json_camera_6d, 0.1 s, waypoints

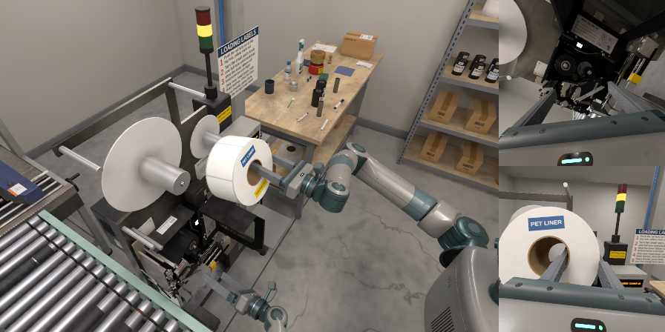R 26 -22 940, -83 -43 36, 55 -49 67, 65. L -121 399 1070, -79 -36 49, 40 30 87, 128. Base. Camera 2043, 0 -73 -69
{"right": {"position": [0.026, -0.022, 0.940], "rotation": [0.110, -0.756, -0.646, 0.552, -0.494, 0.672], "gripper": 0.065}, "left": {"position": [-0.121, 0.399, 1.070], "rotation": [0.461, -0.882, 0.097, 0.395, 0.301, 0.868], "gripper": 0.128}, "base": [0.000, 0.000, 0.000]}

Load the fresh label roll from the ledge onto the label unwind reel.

{"right": {"position": [-0.011, -0.013, 0.886], "rotation": [0.185, -0.748, -0.637, 0.535, -0.467, 0.704], "gripper": 0.055}, "left": {"position": [-0.120, 0.398, 1.069], "rotation": [0.462, -0.881, 0.097, 0.394, 0.302, 0.868], "gripper": 0.128}, "base": [0.000, 0.000, 0.000]}
